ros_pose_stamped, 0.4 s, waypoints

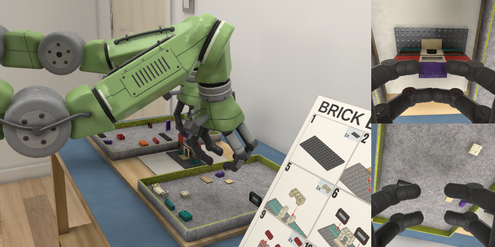R 522 -229 102, 22 10 -97, -42 91 0, 24, tips 18 -20 130, 18 20 130, -18 20 131, -18 -20 131. L 576 3 73, 1 4 -100, 0 100 4, 25, tips 19 19 131, 18 -21 130, -18 -5 130, -18 5 129. Base. Camera 113 -865 425, 43 85 -31, 89 -45 1
right_pose: {position: {x: 0.5217, y: -0.2286, z: 0.1016}, orientation: {x: -0.214, y: 0.969, z: 0.026, w: 0.120}}
right_gripper: {position: 0.0240}
right_thumb: {thumb_x: 0.0184, thumb_y: -0.0202, thumb_z: 0.1304}
right_index: {index_x: 0.0184, index_y: 0.0198, index_z: 0.1305}
right_middle: {middle_x: -0.0184, middle_y: 0.0204, middle_z: 0.1306}
right_ring: {ring_x: -0.0184, ring_y: -0.0197, ring_z: 0.1308}
left_pose: {position: {x: 0.5756, y: 0.0028, z: 0.0730}, orientation: {x: 0.002, y: 1.000, z: 0.020, w: 0.005}}
left_gripper: {position: 0.0250}
left_thumb: {thumb_x: 0.0190, thumb_y: 0.0195, thumb_z: 0.1314}
left_index: {index_x: 0.0184, index_y: -0.0215, index_z: 0.1303}
left_middle: {middle_x: -0.0184, middle_y: -0.0051, middle_z: 0.1298}
left_ring: {ring_x: -0.0184, ring_y: 0.0050, ring_z: 0.1294}
base: {forward: 0.0000, left: 0.0000, turn_left: 0.000}

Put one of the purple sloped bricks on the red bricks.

right_pose: {position: {x: 0.5224, y: -0.2285, z: 0.1011}, orientation: {x: -0.214, y: 0.969, z: 0.026, w: 0.119}}
right_gripper: {position: 0.0239}
right_thumb: {thumb_x: 0.0184, thumb_y: -0.0200, thumb_z: 0.1304}
right_index: {index_x: 0.0184, index_y: 0.0193, index_z: 0.1306}
right_middle: {middle_x: -0.0184, middle_y: 0.0204, middle_z: 0.1309}
right_ring: {ring_x: -0.0184, ring_y: -0.0200, ring_z: 0.1309}
left_pose: {position: {x: 0.5740, y: 0.0034, z: 0.0612}, orientation: {x: 0.003, y: 1.000, z: -0.009, w: 0.001}}
left_gripper: {position: 0.0104}
left_thumb: {thumb_x: 0.0188, thumb_y: -0.0016, thumb_z: 0.1183}
left_index: {index_x: 0.0184, index_y: 0.0084, index_z: 0.1127}
left_middle: {middle_x: -0.0184, middle_y: 0.0199, middle_z: 0.1099}
left_ring: {ring_x: -0.0184, ring_y: -0.0198, ring_z: 0.1105}
base: {forward: 0.0001, left: 0.0000, turn_left: 0.000}
